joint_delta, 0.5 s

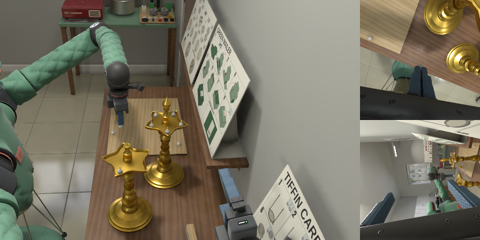R joints 127 79 -97 62 0 98 -160, 625 -750 533, 15 99 7, 17 4 -99, 110. L joints 111 22 -81 115 114 -96 -87, 538 -91 263, 0 1 -100, -6 -100 -1, 1. Torso joints 466. Camera 338 -1176 1087, 31 74 -59, 94 -34 5

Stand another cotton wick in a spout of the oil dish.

R500501500502499499500500 L545392523385534477510499 T501
